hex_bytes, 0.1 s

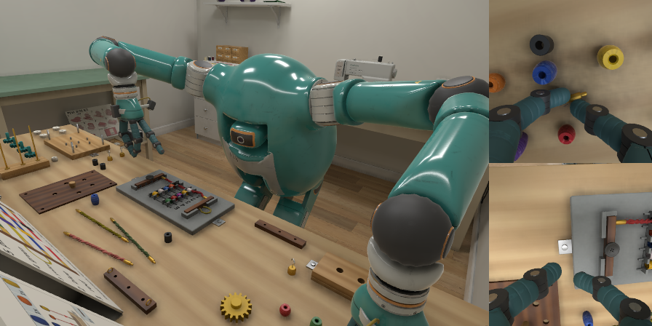R -295 340 799, 8 99 -7, 79 -10 -60, 57, tips 0 -17 145, 12 103 128, -12 10 147. L 186 417 240, 4 100 -6, -58 7 81, 47, tips 0 8 145, 12 -9 147, -12 -103 128. Base. Camera 434, 2 42 91, 100 -4 0

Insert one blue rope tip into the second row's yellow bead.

8008008008008008008CA8008008008008008008008008007FF7FA805800800800A3F8007EE7EF800800800800800800800800800
